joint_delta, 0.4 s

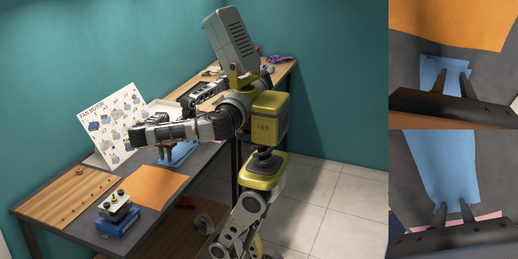R joints 69 37 -87 112 -109 87 -14, 378 -116 16, 0 0 -100, 100 -2 0, 30. L joints 83 28 -102 102 81 -76 -16, 407 78 15, 0 0 -100, 100 -3 0, 31. Torso joints 427. Base. Camera -476 1312 970, 44 -76 -47, -88 -47 -7

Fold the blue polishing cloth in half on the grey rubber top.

R498500499500497498500500 L499500500499499501500497 B500500500
